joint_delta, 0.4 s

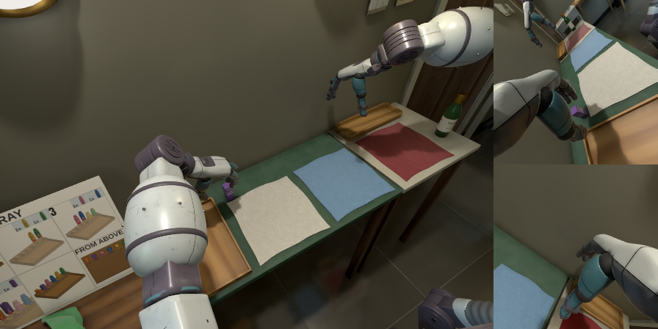R joints 74 63 -63 127 -141 81 -111, 631 -252 217, 0 0 -100, 99 -14 0, 119, tips 21 -14 152, 30 130 154, 6 130 155. L joints 62 47 -40 89 92 -77 -79, 717 264 127, 21 -4 -98, 15 99 -1, 70, tips 22 -13 153, 30 -103 155, 6 -103 154. Torso joints 497. Base. Camera 244 478 718, 58 -41 -70, -65 -75 -10

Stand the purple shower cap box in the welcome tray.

R500500500501500500501500i500500500m500500500 L546432472451463486544501t500500500i500501500m500501500 B500500500
